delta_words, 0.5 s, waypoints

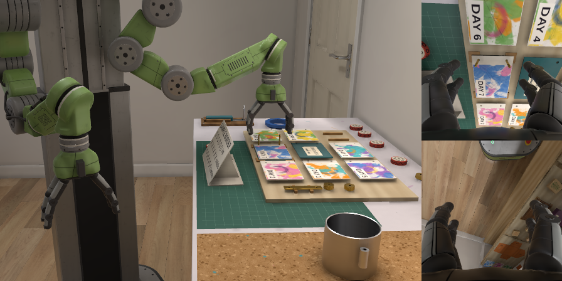R -286 460 907, 0 100 0, 88 0 47, 126, tips 18 -74 147, 18 74 147, -18 74 147, -18 -74 147. L 189 413 1397, 1 100 -1, 100 -1 3, 109, tips 18 62 147, 18 -62 147, -18 -62 147, -18 62 146. Base. Camera 490, 0 31 95, 100 0 0

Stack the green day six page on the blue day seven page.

R right 0 tipaway 0 L left 6 down 16 away 120 tipaway 0t500500500i500499500m500500500r500500500
